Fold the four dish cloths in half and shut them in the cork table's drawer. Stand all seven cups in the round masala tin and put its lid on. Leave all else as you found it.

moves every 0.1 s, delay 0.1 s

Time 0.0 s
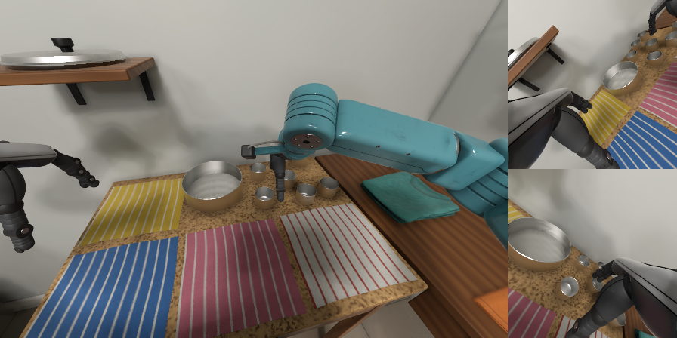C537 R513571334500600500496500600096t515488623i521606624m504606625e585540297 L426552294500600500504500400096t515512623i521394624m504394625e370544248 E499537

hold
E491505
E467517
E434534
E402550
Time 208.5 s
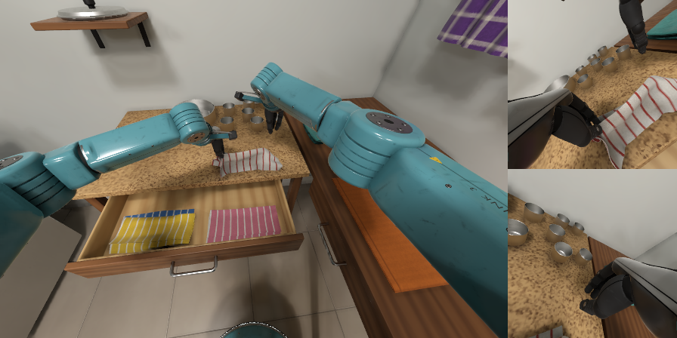C547 R515592387499600500546500589013t516532625i521561626m504561625e540542301 L470601361513599503515501401000t517457622i520443625m503446623e408557291 E500547

L500500501
hold
hold
hold
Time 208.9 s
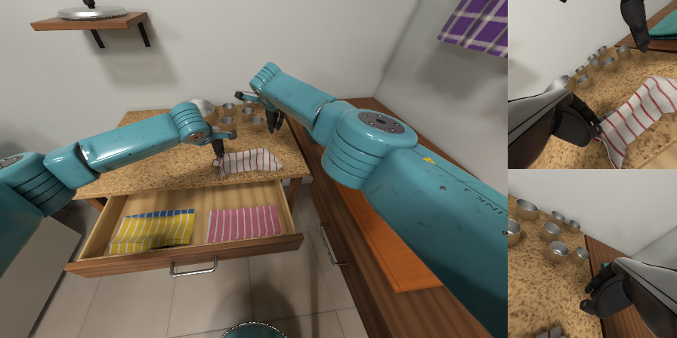C547 R516592387500600501548500588013t516532625i521561626m504561625e539542300 L470601361513599503515501401000t517457622i520443625m503446623e408557291 E500547

R496503501501493500500t500501500i500499500m500499500
R491507500501486501500t500502500
R490509499501484501500e526506505
R489508499502483501500t499502500i500498500e523504504
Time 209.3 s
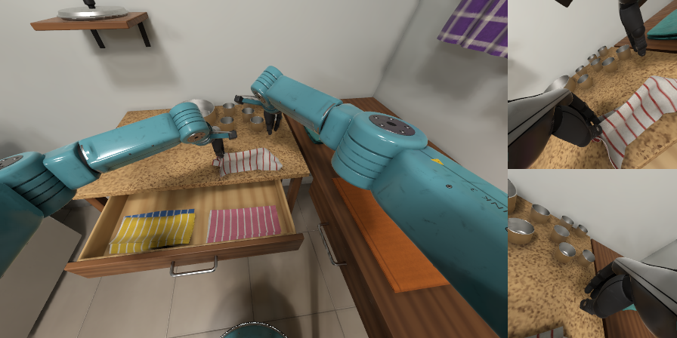C547 R513594387499600501537499593011t516534625i521560626m504560625e544544301 L470601361513599503515501401000t517457622i520443625m503446623e408557291 E500547

R489507499502483501500i500499500m500499500
R490507499502483501500i500499500
R490508500502483501500m500499500
R490508500502483501500i500499500m500499500
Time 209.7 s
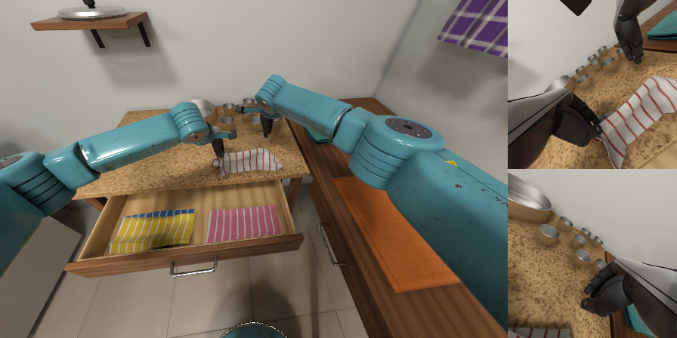C547 R508597387497600504509496599009t515535625i521559626m504559625e553547303 L470601361513599503515501401000t517457622i520443625m503446623e408557291 E500547

R489508500502483502500m500499500
R490508500502483502500t500501500i500499500m500499500
R490508499502483501500m500499500
R491508499502484501500
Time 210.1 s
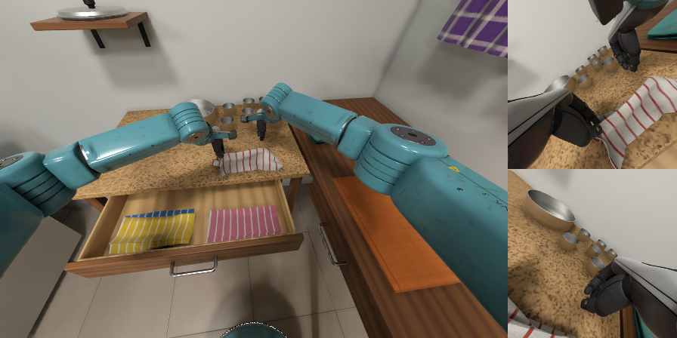C547 R504600387494600506487493599008t515535625i521558626m504558625e556549303 L470601361513599503515501401000t517457622i520443625m503446623e408557291 E500547

R491510498501487501500
R492510497500489501500
R493510496500490501500
R494511496500491501500i500499500
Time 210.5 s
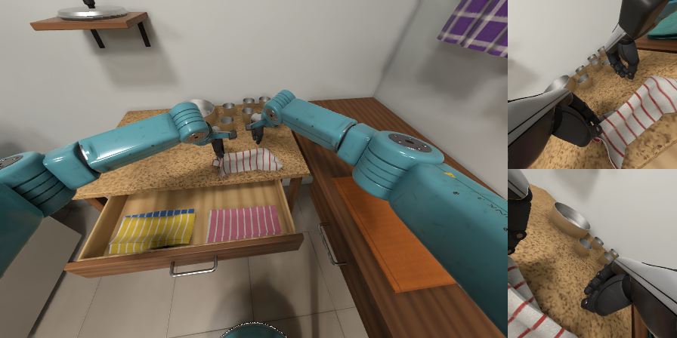C547 R500604385492600506469492595007t515536625i521558626m504558625e556552302 L470601361513599503515501401000t517457622i520443625m503446623e408557291 E500547

R494511496499491501500
R493511496499490501500
R494510495500490501500
R494509494500491501500
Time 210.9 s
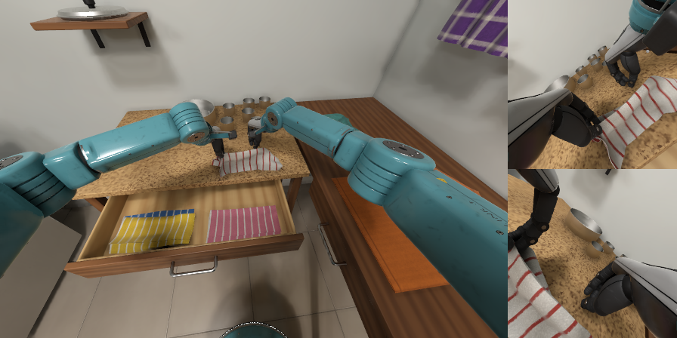C547 R498609384490599504456492589006t515536625i521557626m504558625e555555301 L470601361513599503515501401000t517457622i520443625m503446623e408557291 E500547

R496507492
R497505491
R499503490
R499503489
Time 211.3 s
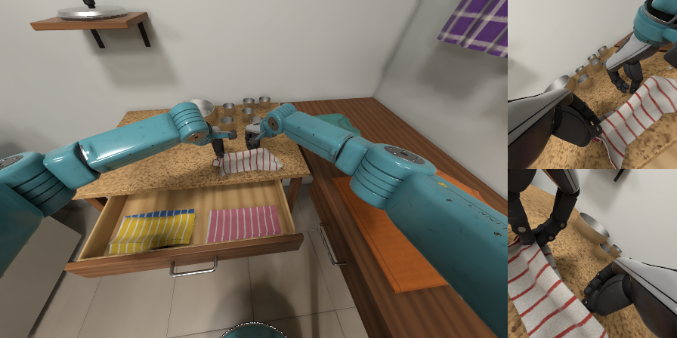C547 R496611380489599504450492586006t515536625i521557626m504558625e557558301 L470601361513599503515501401000t517457622i520443625m503446623e408557291 E500547

R499503489
R499502489e512499500
R500502490
R500501490
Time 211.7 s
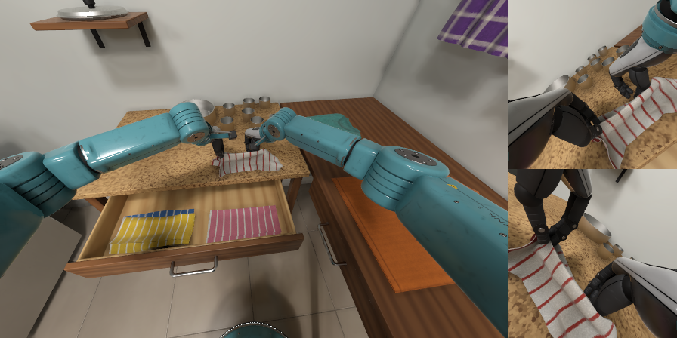C547 R496612375489599504451492586006t515536625i521557626m504558625e562559301 L470601361513599503515501401000t517457622i520443625m503446623e408557291 E500547

R501501490
R500501490
R500501492
R500502493
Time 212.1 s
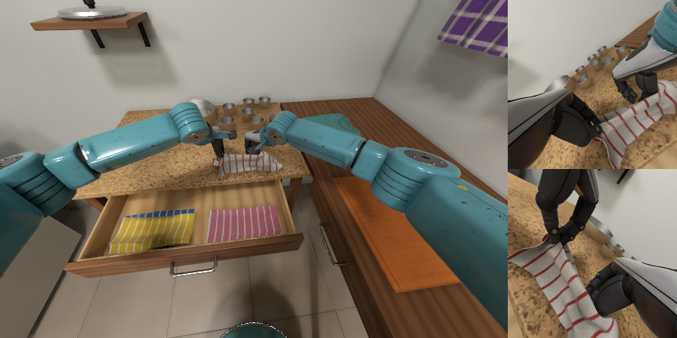C547 R496613371489599504451492586006t515536625i521557626m504558625e567560300 L470601361513599503515501401000t517457622i520443625m503446623e408557291 E500547

R501503495
R501503496
R500503498
R500504500
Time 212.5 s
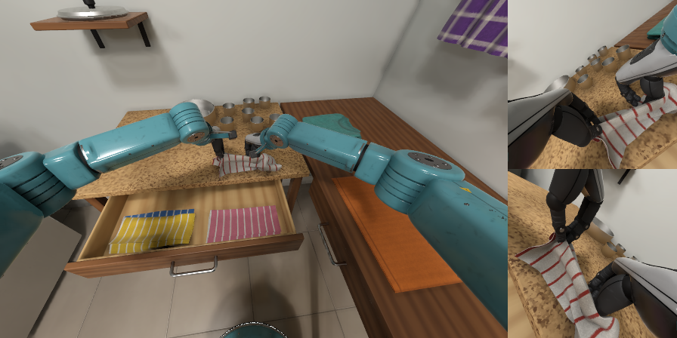C547 R496614369489599503451492587006t515536625i521557626m504558625e569560300 L470601361513599503515501401000t517457622i520443625m503446623e408557291 E500547

R500505500
R500505500
R500505500t500501499
hold
hold
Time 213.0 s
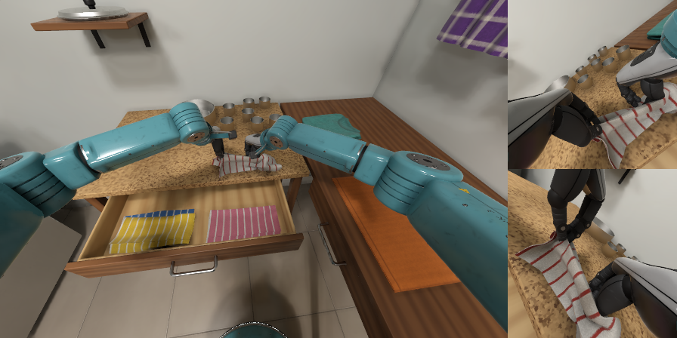C547 R496615370489599503450492586006t515536624i521557626m504558625e568561300 L470601361513599503515501401000t517457622i520443625m503446623e408557292 E500547

Rt501501500
L500500500
R500504503t501502500
R500504505 L500499500
R501504507 L500499499
R501504508 L500499499
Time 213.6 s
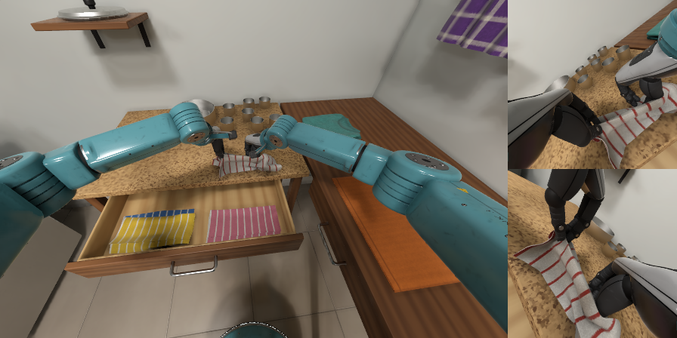C547 R496614370489599503450492586008t516534625i521557626m504558625e568561300 L470601361513599503515501401000t517457622i520443625m503446623e408557292 E500547

R501504510t499506499 L500499498
R501504511t498507498 L500499497
R502504511t497508498 L500498496500500501500
R503504511t497508498 L501498496
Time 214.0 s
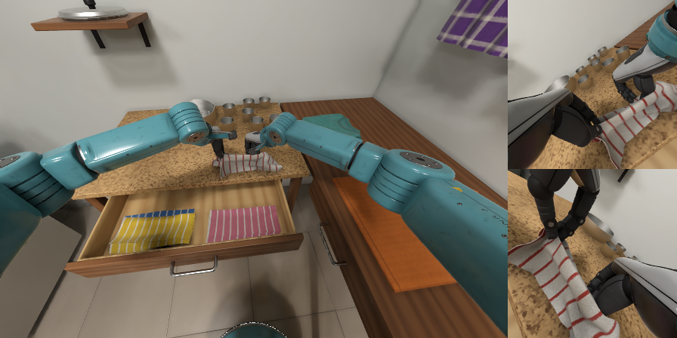C547 R496614373489599503450492586009t517533625i521557626m504558625e565560301 L470600360513599503515501401000t517457622i520443625m503446623e407557291 E500547

R503503511 L502498496500500501500
R503503512t497506498 L501498496499500501500
R502503512t496504499 L501498496499500502500
R502502512 L501498496
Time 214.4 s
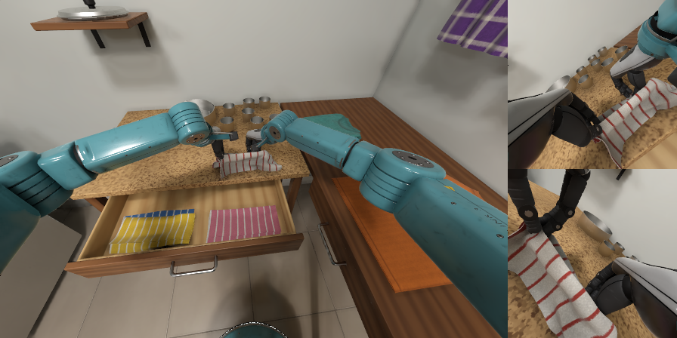C547 R497615377489599503450492586004t517538624i521557626m504558625e561560301 L471599358512599503515501401000t517457622i520443625m503446623e407556291 E500547

R502502511 L501499496500500501500
R502502510t497502499i500499499 L500499496
R502502509t497501499 L500500497500500501500
R502502508501501501500t498500499 L501501498
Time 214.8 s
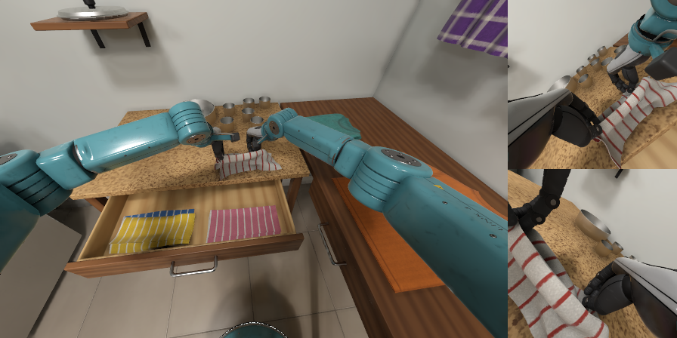C547 R497615381489599503450492586002t515540624i521557626m504558625e556559301 L471598356510599503515501401000t517457622i520443625m503446623e407556291 E500547

R502502507502502501500t498499500 L501501498
R502502506502503500500i500501501 L501501498
R502502506501503500500t499499500 L500502499500500501500
R502503507501502500500 L500502499
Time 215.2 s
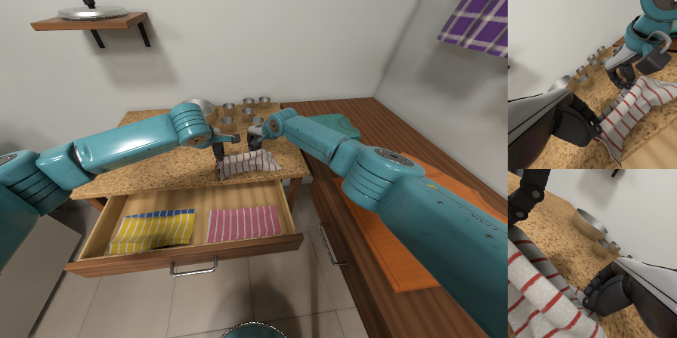C547 R498615384488599505453490588004t514538624i521557625m504558625e553559301 L471598355509600503515501401000t517457622i520443625m503446623e407556291 E500547

R502503507501502500500t498499500 L500502499
R503503506501502500500t498501500 L500502499
R502503506501502501500 L500502499499500501500
R503504506501502501500 L500502499
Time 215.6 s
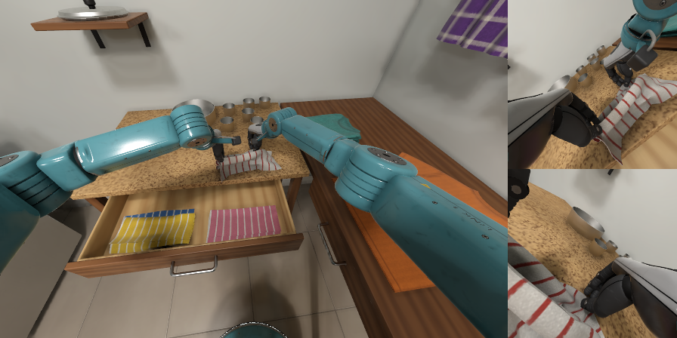C547 R498614386488599506455489589007t516535624i521557626m504558625e550558300 L471599354509600503515502401000t517457622i520443625m503446623e407557291 E500547

R503504505501502500500t497504499
R502504503
Rt496505499
Rt496506498
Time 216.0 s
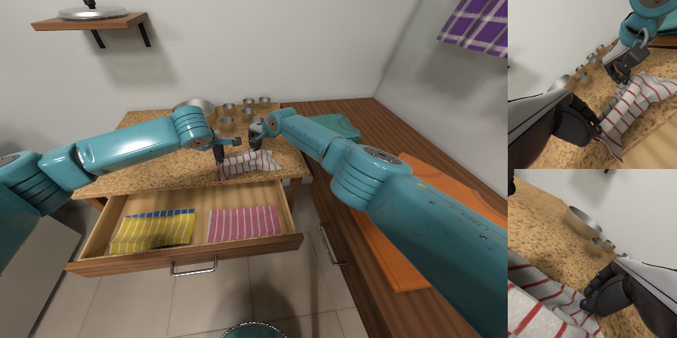C547 R498614388487599507457488590008t516534625i521557626m504558625e547558300 L471600354508600502515501401000t517457622i520443625m503446623e407557292 E500547

Rt495506498
hold
Rt496504499
L500501501
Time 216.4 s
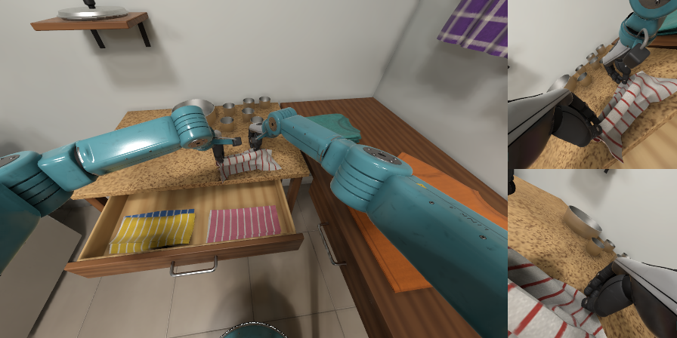C547 R498614388487599507457488590005t515537624i521557626m504558625e547558300 L471600354508600502514501401000t517457622i520443625m503446623e407557291 E500547

hold
Rt498502499
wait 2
R501502501t498501500 L500499500
Rt499501500e506502502
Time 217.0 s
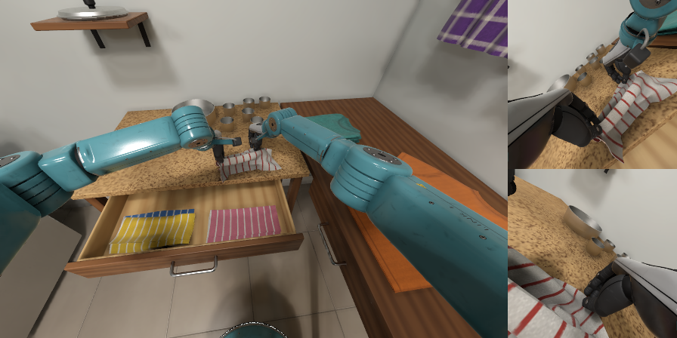C547 R498615388487599507457488590004t514538624i521557626m504558625e547558300 L471600354508600502515501401000t517457622i520443625m503446623e407557291 E500547

R501501501t499500500e513505505 L500499501e498500503
Re517508507 Le498503505
Re519510508 Le497506505
R501501501t499500500e520511509 L500499500e497510506
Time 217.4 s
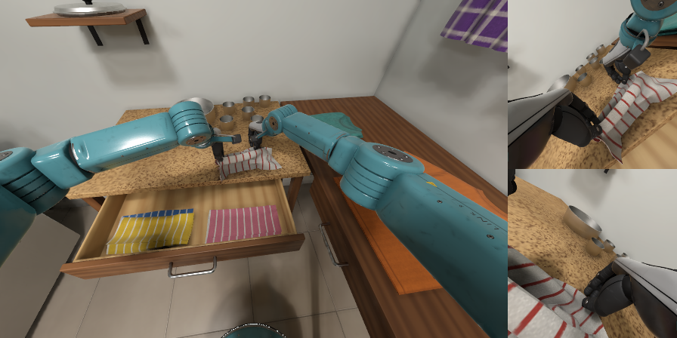C547 R498611386488599507457488590005t514538624i521557626m504558625e552556300 L471596352508600502514501401000t517457622i520443625m503446623e407554291 E500547

Re520512510 Le497511507
Rt499499500e519513510 Le497512508
Re517513510 Le498512509
Rt500499500e516513510 Le498513509
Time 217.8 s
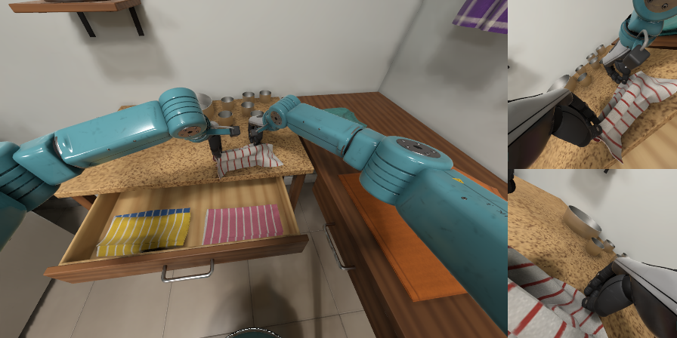C547 R498603382488599507457488590005t515537624i521557626m504558625e559553300 L472588348508600502514501401000t517457622i520443625m503446623e406550290 E500547

Re515513510 Le498513510
Re513513509 Le499513510
Re511513509 L500500500e499512509
R500502500t499499501e509512508 Le499511508
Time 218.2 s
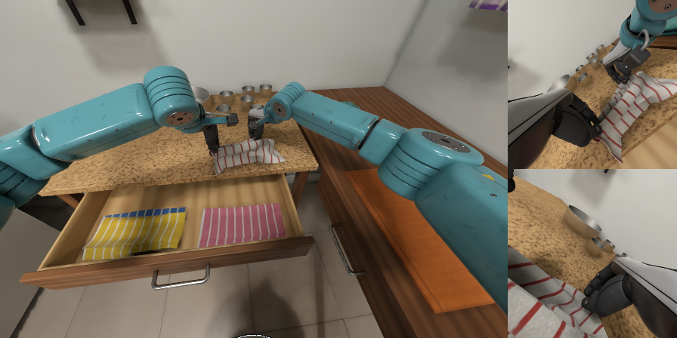C547 R499594377488599507457488590005t515537624i521557626m504558625e566549300 L472578343508600502515501401000t517457622i520443625m503446623e405547289 E500547

Re508510507 L500501500e500509507
Re506508506 L500501501e500508506
Re505507504 Le500506505
R500504500
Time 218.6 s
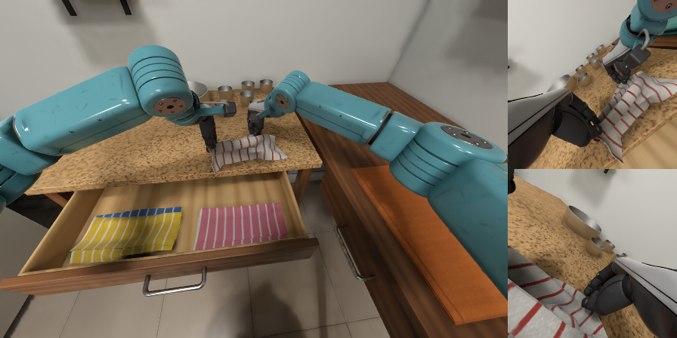C547 R499587374487599508458488590005t515537624i521557626m504558625e569546299 L472572340508600502515501401000t517457622i520443625m503446623e405544289 E500547

L500501500
Rt500498501
R500503501
Rt500497500
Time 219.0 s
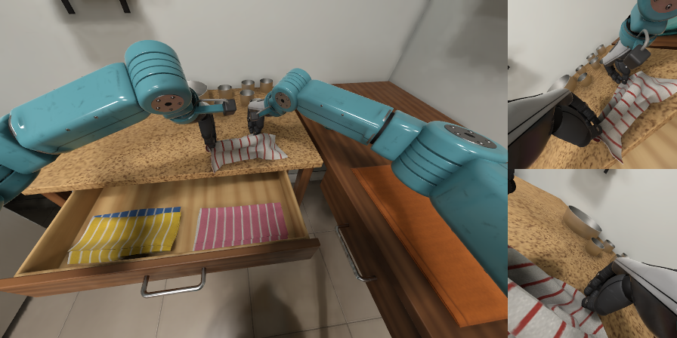C547 R499586373488599508458488590005t515538625i521557626m504558625e569546299 L472571339508600502514501401000t517457622i520443625m503446623e405544289 E500547

hold
hold
R501503502 L500501503
R501503505 L499502506
R501503507 L499503507
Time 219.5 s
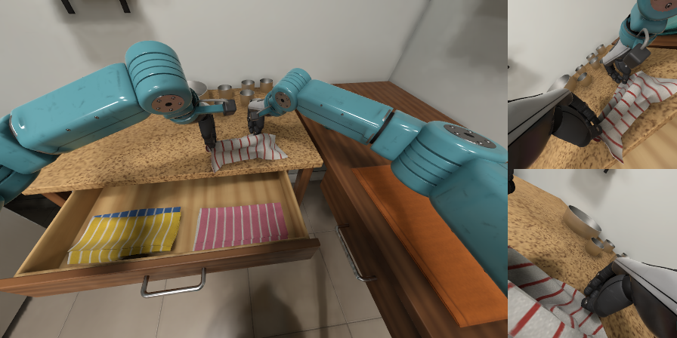C547 R499586373488599507457488590006t515536624i521557626m504558625e569546299 L472571340508600502515501401000t517457622i520443625m503446623e405544289 E500547

R501504509 L499503508
R502504509t498502500 L499503508
R502504509t497504499 L499503509
R502505510t496506499 L499503509
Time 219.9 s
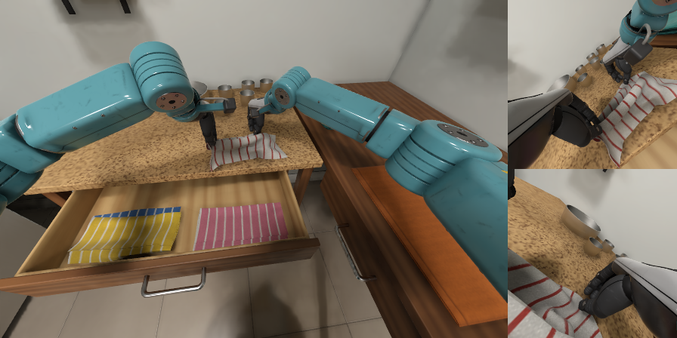C547 R499586376487599507457488590011t517531625i521557626m504558625e566546300 L471572343508600502514501401000t517457622i520443625m503446623e406545289 E500547

R502505510t496507499 L499503508
R502505509t496508498 L499504507
R502505509t496508498 L499505507
R503504509t496508498 L499505507
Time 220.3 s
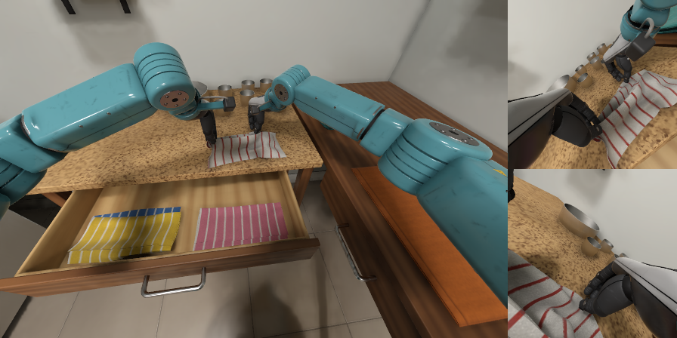C547 R499586379487599507457488590009t516533626i521557626m504558625e563546300 L471573346508600502515501401000t517457622i520443625m503446623e406545290 E500547

R503504509t496507498 L499505507
R502504509 L500506507
R502503508 L500506507
R502503508 L499506507
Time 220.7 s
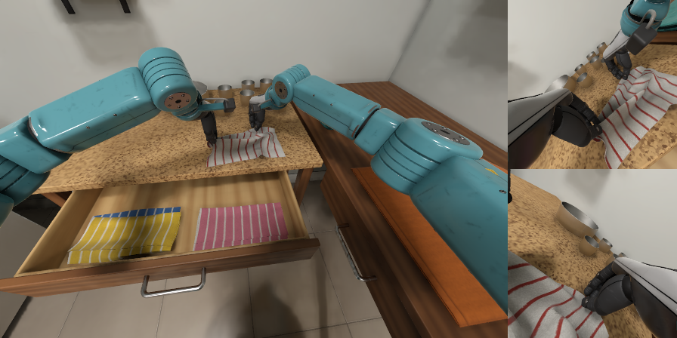C547 R499586382487599507457488590004t515538624i521557626m504558625e560545300 L470575348508600502515501401000t517457622i520443625m503446623e407546290 E500547

R502503508t497502499 L499505506
R502503509t497501499 L499505506
R502502509t497500499 L499506506
L499504505
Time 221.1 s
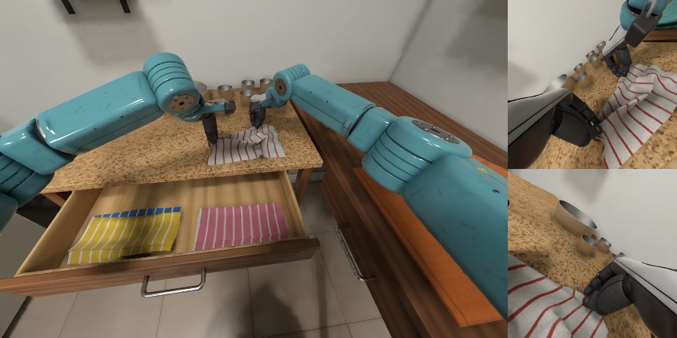C547 R500586385487599507457488590003t515539624i521557626m504558625e556545300 L470577351508600502514501401000t517457622i520443625m503446623e407547290 E500547

R501502503t498499500 L500502502
hold
hold
Rt499499501
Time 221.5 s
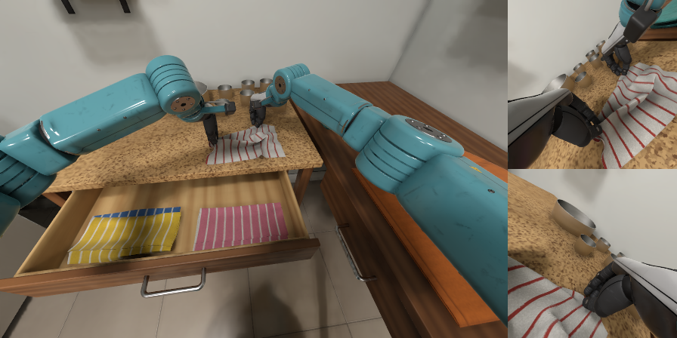C547 R500586386487599507457488590004t514538624i521557626m504558625e554544300 L470578352508600502514501401000t517457622i520443625m503446623e408547290 E500547

hold
Rt499499501 L499502503
Rt499498501 L499505507500500501500
L499506508500500502500
L500506508500500502500
Rt499497500 L500506507500500502500
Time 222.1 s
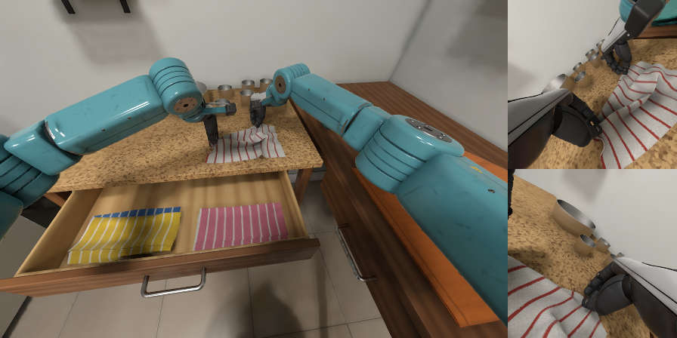C547 R500586386487599508457488590004t515538624i521557626m504558625e554544300 L469580354506600502514501401000t517457622i520443625m503446623e409548290 E500547

L500506506
R501502500t500497500 L499505506500500501500
R501500500t500496501i500501500m500501500 L499505505500500501500
R501496500t500495501 L500504504
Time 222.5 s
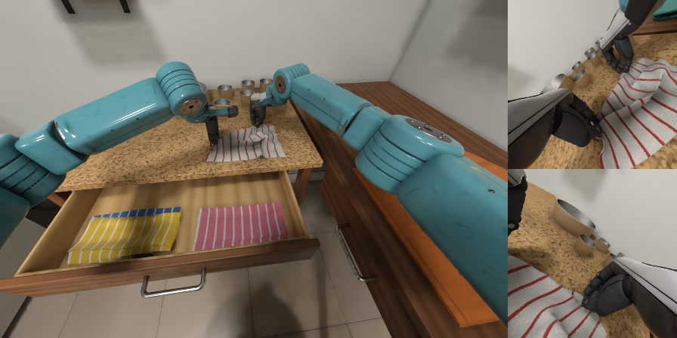C547 R500586386488599508457488590005t515538624i521557626m504558625e554544299 L469582357504600502514501401000t517457622i520443625m503446623e410548291 E500547

R501492499t500494501 L500504504500500501500m501508497
R502488498t500497500i500502500m500501500 L500503503t501479491i500518493m501506498
R503486498t500500499 L500502502t499493498i500508497m501500500
R503486496500502500500t500500499i500503500m500503500 Lt497506502i500499500m501495501
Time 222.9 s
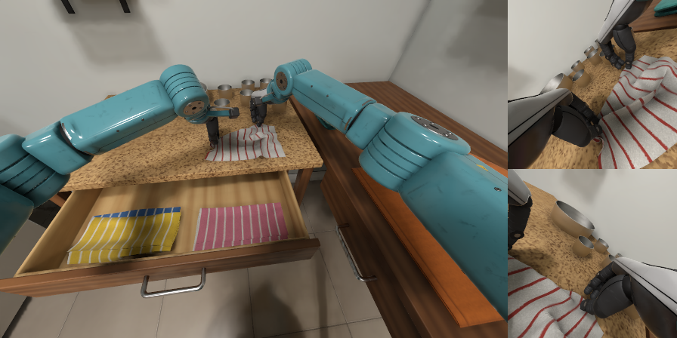C547 R501583386488599507457488590011t515532625i521558626m504559625e555543300 L469584358503600502514501401000t518457622i521443625m503446624e411549291 E500547

R505486493499505499500i500501500m500502500 Lt496507502
R507487491499507498500t500498500i500503499m500503500 Lt497513502i499494500m500492501
R507486491499507498500 Lt499506501i500497501m500497501
R507487490498506498500t500497501i500504500m500504500 Lt500507500i500493500m500494500
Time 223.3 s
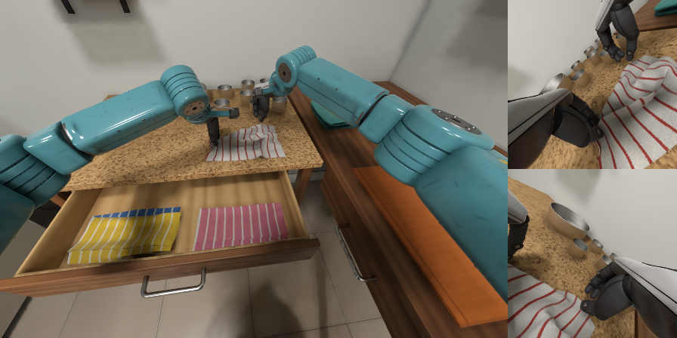C547 R503577383490599508463489592013t515532624i521561626m504561625e561540300 L469584358503600502514501401008t515464624i521442625m504441625e412549291 E500547

R507490489498506498500i500502500m500502500 L500498499t500501500i500499500m500499500
R506493487499506498500t500496500i500503500m500503500e515493500 L500496499t500504500i500496500m500496500
R506496486499504499500t501499500i500501500m500501500e517494499 L500494499t500501500i500499500m500499500
R506499485498503499500t501497500i500503500m500503500 L500493498t500503500i500497500m500497500
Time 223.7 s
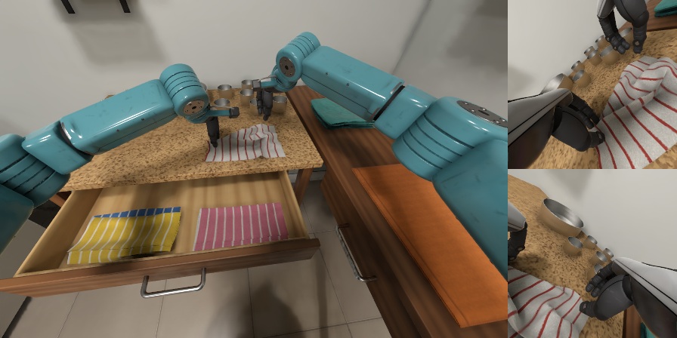C547 R506572379493600507471491595020t515529625i521564625m504564625e566537300 L469583358503600502514501401018t515470625i521437625m504437625e411548291 E500547

R505500484498503500500t500499500i500502500m500501500 L501492498t500501500i500499500m500499500
R504502484498503500500t500497500i500504500m500503500 L501493497t500503500i500498500m500498500
R505503485498503499500t500499500i500501500m500501500 L501494496t500501500
R505502484498503499500t500496500i500503500m500504500 L500495494t500503500i500497500m500497500
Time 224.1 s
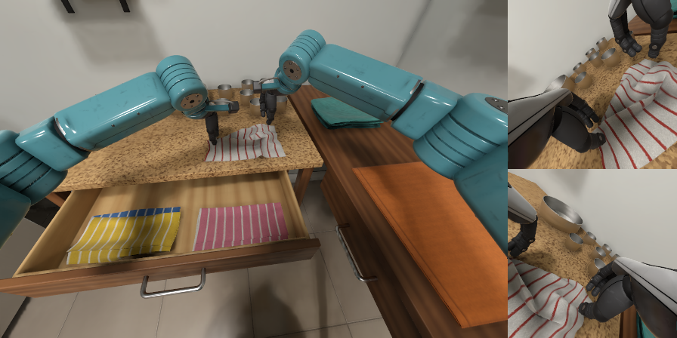C547 R508572372494600505476494597025t515527625i521567625m504567625e573536299 L469580357503600502514501401022t515472624i521435625m504434625e411547291 E500547

R505501483498502499500t500499500i500501500m500501500 L500497492t500501500i500499500m500499500
R505502484498502499500t500496500i500504500m500504500 L500500490499500500500t500504500i500496500m500496500e496497499
R505502485498503499500t500499500i500501500m500501500 L501501489t500501500i500499500m500499500
R505502485498503499500t500496500i500503500m500504500 L501501489t501505500i500495500m500495500
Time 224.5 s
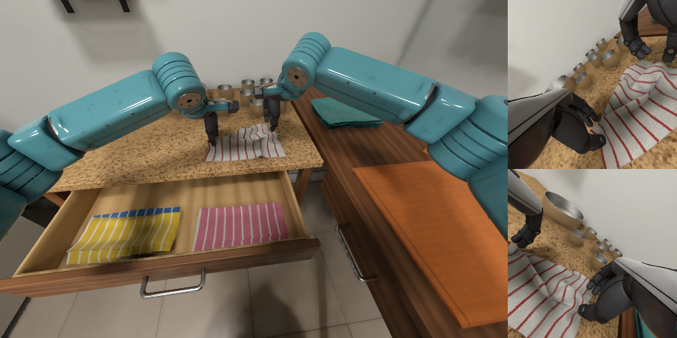C547 R511573365495600503479496598030t515525625i521570625m504570625e578537298 L469578353503600501514501401027t515474624i521432625m504432625e410546291 E500547

R505501484498503500500t500498500i500501500m500501500 L501501488499500501500t501501500i500499500m500499500
R505503485498503500500t500496500i500504500m500504500 L501502489t500505500i500495500m500495500
R504505486499503499500 L501503490t500504500
R503508489i500502500m500502500 L500505492
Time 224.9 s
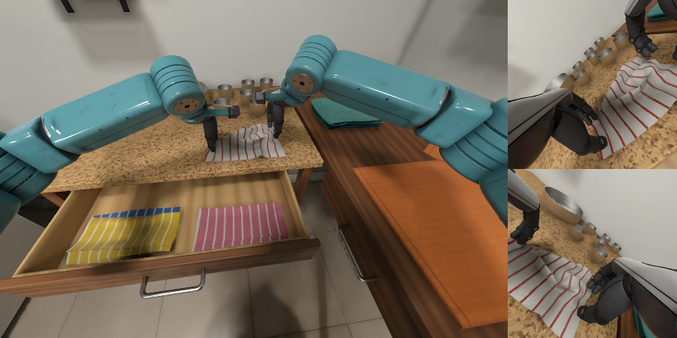C547 R513574358496600501485499599037t515521625i521573625m504573625e583537297 L470579348502600500514500401036t515478624i521428625m504427625e408547290 E500547

R502510492499500499500 L500507494
R501513495499500499500e502502499 L500508497499500501500
R501515496500500498500 L500509498
R501515497 L500509498500500501500
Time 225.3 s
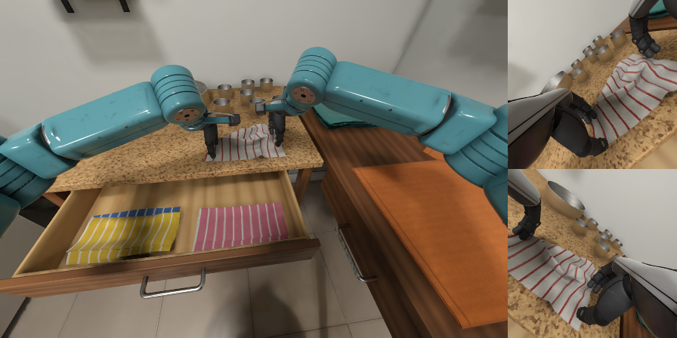C547 R514578355498600500485500599040t515519624i521575625m504575625e584538296 L470581346502600500514500401040t515481624i521426625m504425625e408548290 E500547

R501515497500500499500 L500509498
R500512498500500499500 L500508499
R500510498 L500507499
R500508499 L500506500
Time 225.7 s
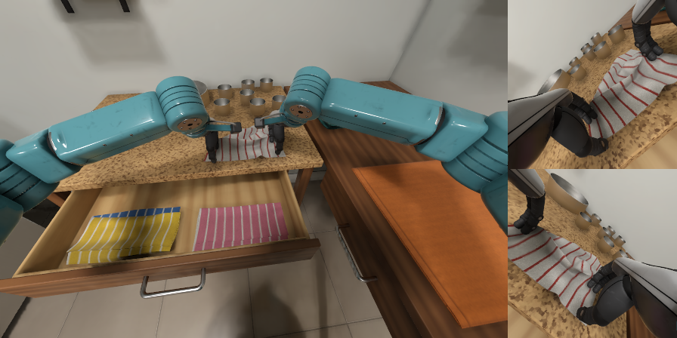C547 R515585353500600500485500599040t515519624i521575625m504575625e584542296 L470585345501600500514500401040t515481624i521426625m504425625e408550289 E500547

R500507500 L500505500
L500505500
L500505500499500501500
hold
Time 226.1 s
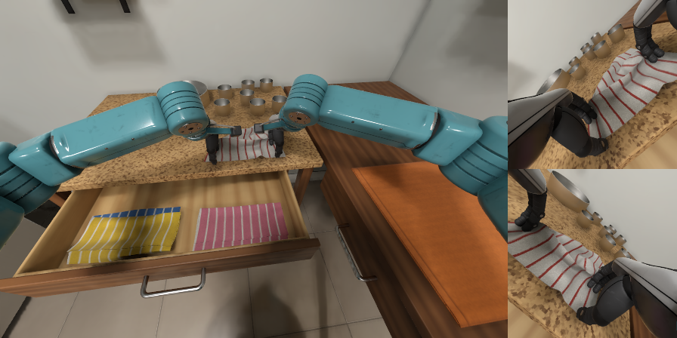C547 R515586353500600501485499599040t515519624i521575625m504574625e584542296 L470586346501600501514501401040t515481624i521426625m504425625e408551289 E500547

hold
Rt501502500 Lt500498500
Rt501506499i500497500m500498500 Lt500493499i500502500m500501500
Rt501510498i500495499m500497499 Lt500498500i500499500m500500501
Rt501511498i500494499 Li500501500m500501500
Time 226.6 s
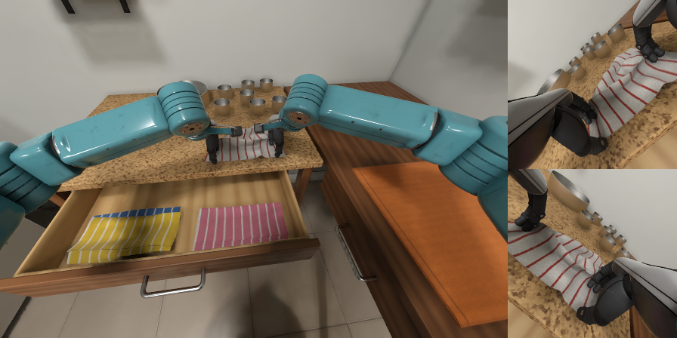C547 R515586353500600501485499599037t515522624i521573625m504574625e584542296 L470586346500600501515501401036t515477624i521426625m504426625e408551289 E500547

R500503500t501512498i500493499m500495499 Lt500501500i500503500m500503500
Rt501510498i500493499m500494499 Lt500497500i500501501m500501500
Rt500506499 Lt501491498i500505499m500503499
Rt500501500i500497500m500496500 Lt501487497i500508499m500504499
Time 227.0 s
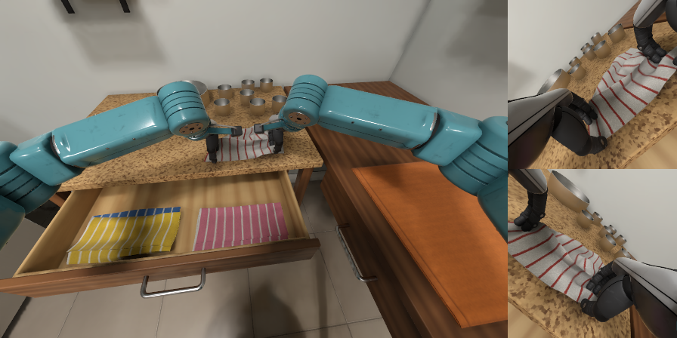C547 R515586354500600501485499599018t516535622i521566624m504570624e584542296 L470586346500600501515501401034t515476624i521427625m504427625e408550289 E500547

Rt499497501i500499500 L500505500t501484496i500511498m500506499
Rt499496502i500500501m500499501 Lt501487497i500511498m500505499
Lt501487496i500513497m500506499
Lt500493498m500505499
